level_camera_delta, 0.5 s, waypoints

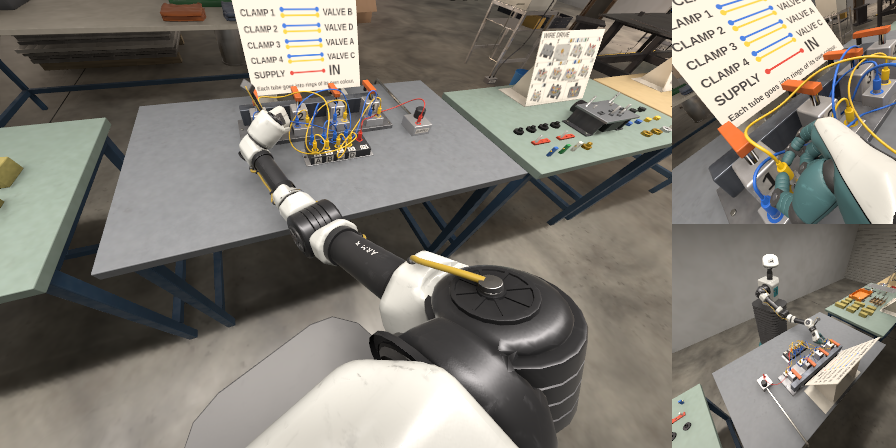R -213 430 720, -62 54 56, 66 -2 75, 2, tips 17 34 106, 19 57 108, 7 45 62, -11 43 55, -23 42 51. Base. Camera 503, 5 82 58, 100 -6 0

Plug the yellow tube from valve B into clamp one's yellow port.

R502513498500500500498t501510495i502490495m500500500r500500500l500500500 B500500500
